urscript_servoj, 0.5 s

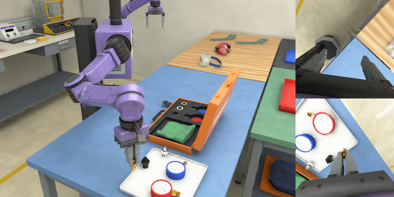R joints 116 126 86 81 -60 -132 -118, 146 -755 103, 0 0 -100, -87 -50 0, 11. L joints 83 106 135 126 12 -165 13, 279 420 292, 0 0 -100, 100 0 0, 94. Torso joints 706. Base. Camera 175 -1412 643, 3 89 -45, 100 -3 0
servoj([2.0309, 2.1938, 1.5034, 1.4170, -1.0476, -2.3037, -2.0573]) # right
rq_move(224) # right
servoj([1.4512, 1.8577, 2.3487, 2.2050, 0.2074, -2.8803, 0.2263]) # left
rq_move(0) # left
set_torso([0.706])
set_base([0.000, 0.000, 0.0000])

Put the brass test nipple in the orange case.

servoj([1.8783, 2.2870, 1.5049, 1.9327, -0.8856, -2.2606, -1.6387]) # right
rq_move(255) # right
servoj([1.4662, 1.8580, 2.3304, 2.2085, 0.1973, -2.8740, 0.2201]) # left
set_torso([0.708])
set_base([0.000, 0.000, -0.0002])
